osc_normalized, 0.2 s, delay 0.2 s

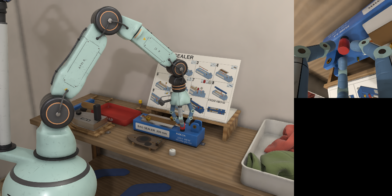R 313 -396 107, 2 -14 -99, 98 18 -1, 30, tips 0 -23 146, 20 12 146, -20 11 147. Base. Camera -847 -668 665, 87 33 -35, 35 -94 -1

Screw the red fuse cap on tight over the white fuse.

[0.001, -0.005, 0.000, -0.012, 0.096, 0.679, 0.57, 0.000, 0.000, 0.000, 0.000, 0.000, 0.000, 0.000, 0.000, 0.000, 0.000, 0.000, 0.000]
